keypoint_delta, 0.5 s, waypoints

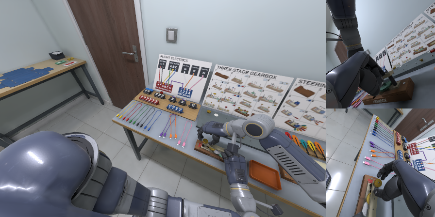R 211 492 273, 2 100 0, -73 1 68, 30, tips 15 24 124, 24 69 125, 6 69 125, -10 41 61, -22 40 56. L 306 503 216, 10 54 84, -5 84 -53, 0, tips 21 -44 80, 17 -48 124, 6 -43 74, -10 -40 66, -22 -38 60. Base. Camera 574, 0 70 71, 100 0 0

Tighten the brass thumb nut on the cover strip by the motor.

R501500500513501549481500453t501500500i500500500m500500500r500500503l500500503 L499507502498501500498501500t501499501i503513494m500500501r500500500l500500501 B500500500
